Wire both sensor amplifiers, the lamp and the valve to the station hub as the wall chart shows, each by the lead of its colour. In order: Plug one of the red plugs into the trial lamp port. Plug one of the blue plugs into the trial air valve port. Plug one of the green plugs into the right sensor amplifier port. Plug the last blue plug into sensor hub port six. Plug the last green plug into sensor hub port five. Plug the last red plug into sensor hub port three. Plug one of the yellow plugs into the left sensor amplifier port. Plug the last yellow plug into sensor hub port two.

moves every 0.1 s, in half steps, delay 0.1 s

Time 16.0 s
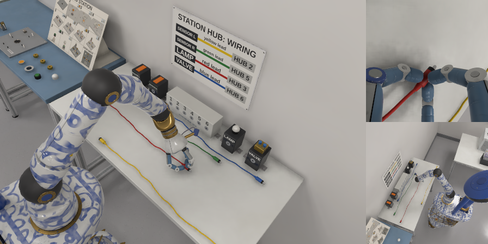C547 R516736409543581461472471409010t500485632i509505631m488508632e455625392

Ri496498498m508493493
Rt500507495m508492492
hold
Rt500508494i496498498m509491491
Rt500509494i496497498m510490490
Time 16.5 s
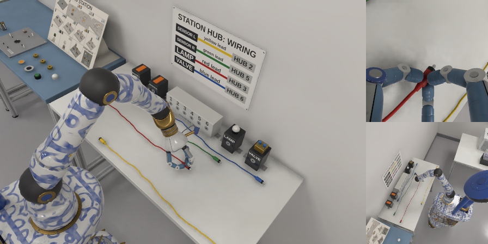C547 R516735409543581461472471409009t500485632i508505630m489508632e454624391

hold
Rt500510493i496497498m511489489
hold
Rt500511492i495497498m512488488
R500496500498498499500i494497498m513487487
R500490500496498495500t500512491m513486486
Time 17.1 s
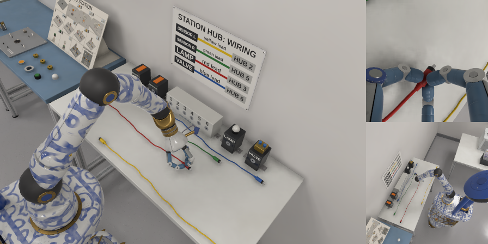C547 R516735409543581461472471409008t500485632i507504629m489508632e454624391

R500488500494494491500t500513490i494496497m514486485
R502488501491488489500
R502488501489480487500m514485484
R504492501489472485500
R506494499489468485500t500514489i495497498
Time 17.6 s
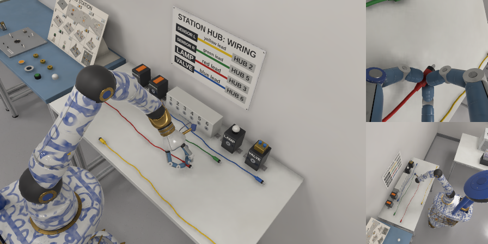C547 R516732409553575460477467408008t500485633i507504629m489508633e451623393

R504496501490466486500i495497499m515484483
R504498498492466484500i496498500m514485483
R504500498494466484500
R506498499494466484500t500515488m515484482
R506498499494466484500
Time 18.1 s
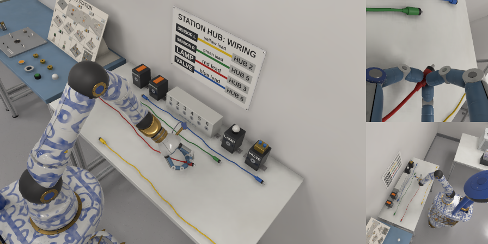C547 R518731409573563474500461408008t500485633i507503629m489508633e447621394

R504498498496466485500i497498500
R505500496497466483500t500515487
R507500497499464484500t500516486i496497499m516483480
R510500500499464484500t500518485i494496498m518482478
R513498502502464487500t499519483i491495496m520481475
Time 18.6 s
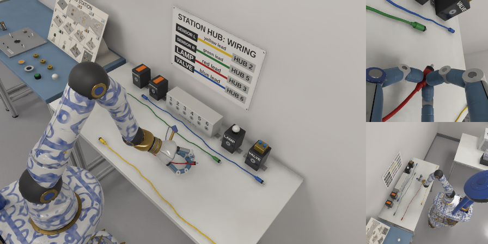C547 R520730410586552497523457413008t500485633i507504630m489508633e448621392

R519498508503464490500m520481474
R527500514501462496500i492495496
R533500519500462497500t499518484
R539498521500460500500
R541498522499460502500
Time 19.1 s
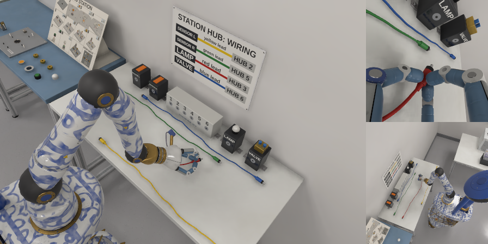C547 R526730414585545525546455424008t500486633i507503630m489508633e455623387

R544498521498460503500i493496497m520480473
R545496523498462503500
R550494523495464507500
R553492523492466511500
R554492524491470513500t499518483i494497498m519480474
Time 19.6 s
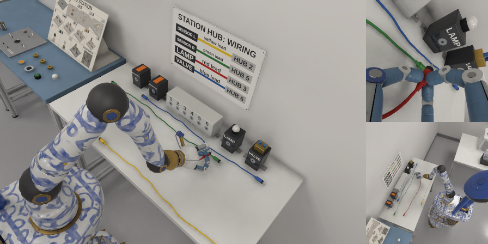C547 R536730421571549551571456444008t500485633i507503630m488508633e462625377

R554494524489476512500
R550498523489484509500
R539502521493490507500t499518483i495497499
R524506517498494503500
R515506513t499518483i496497500
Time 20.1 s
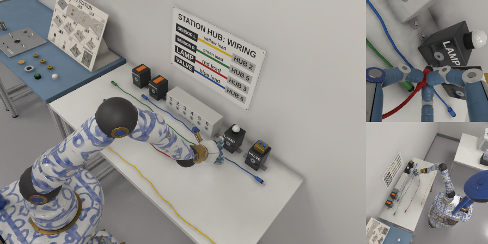C547 R548730428555560558584460463008t500485633i507504630m488508633e468629369

R507504507t499515486i499499501m515483480
Rt499514487m514484482
Rt499515487m516483481
Rt499516486
hold
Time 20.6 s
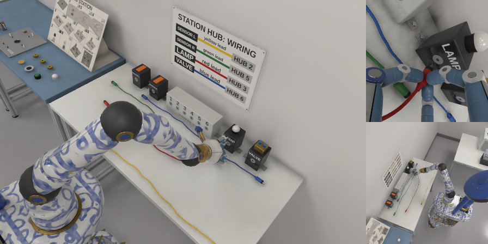C547 R550731429554560559584460464008t500485632i507504631m488508633e470631369

hold
hold
hold
hold
hold
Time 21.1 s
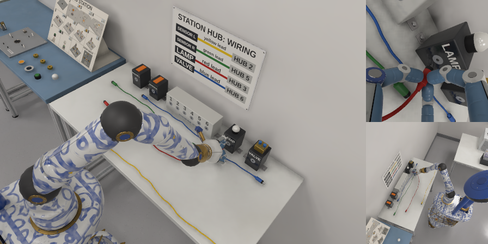C547 R550731429554560559584460464009t500485632i508504632m489508633e470631369

hold
hold
hold
hold
hold
R502498501500502500500
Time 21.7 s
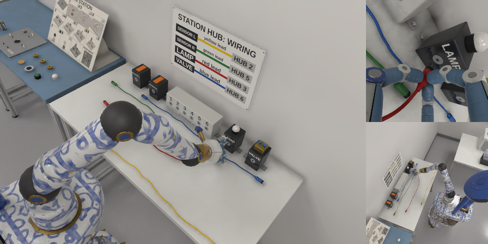C547 R550731429554560559584460464009t500485632i508504632m489508633e470631369

R505498503501504498500
R505500506502508497500
R505502506503510495500
R504500508503510495500
R507500507505510496500
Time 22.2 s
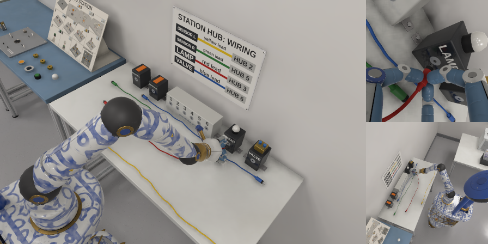C547 R552731430559557557581459458009t500485632i508504632m489508633e470631373

R507500507502508497500
R507498507502506497500
R507498507
R507500507502502497500
R505500506505500496500
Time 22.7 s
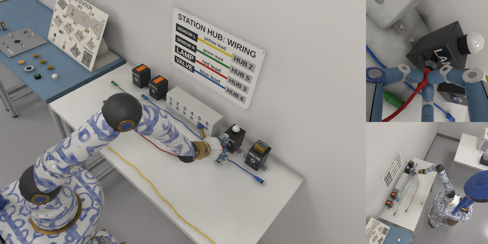C547 R554731432563555555577458453009t500485632i508504632m489508633e469632377

R505498506507500493500
R507498507507500493500t499517486i497497498m517482479
R506500509t499517485i494495496m519481476
R505500506502500497500t499518485i492494494m520480474
Rt499518485m520481475
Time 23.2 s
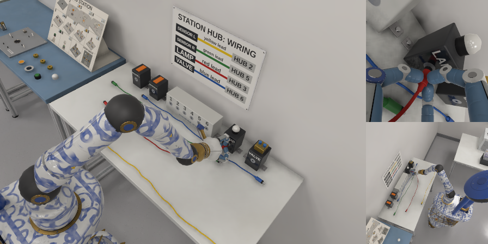C547 R554731433565550557576457451009t500486632i508504632m489508632e471633378

Rt499518485m519481476
R504498505t499518485
hold
hold
hold
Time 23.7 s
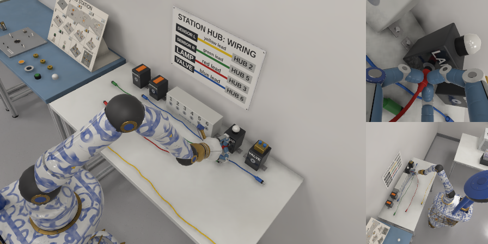C547 R554731433566549557575457451008t500486631i508504632m489508632e471633378

Rt499517485i493495495
hold
R504500505502498497500
R504502505506498495500
R504504505509498491500
R504504508510498490500
R506504509507498490500
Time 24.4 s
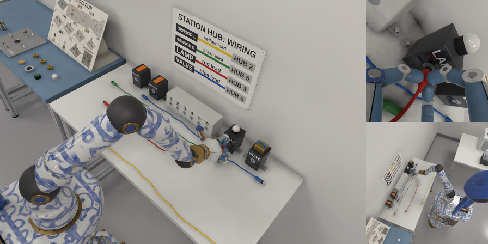C547 R554731433567545559574456450009t500486631i508504632m489508632e472635378

R509502511505498493500t499518486i494495496m519480476
R511500513
R511498515
R513498517
hold
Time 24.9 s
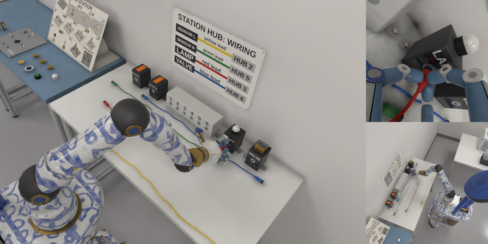C547 R555731434568540561573454449009t500485631i508504631m488507632e474637379

Rt499518486i495495498
R508500513
hold
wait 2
R504500508
R502500504
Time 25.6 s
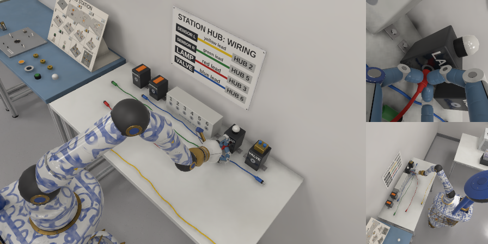C547 R556731434568540561573454449009t500485631i508504631m488507632e474637379

R497500500
R494500498t499514490i497496498m517486482
R495500497t500505497i499499499m506494495
Rt500499500i500500499m499500500
R497500498t500498500i501501500
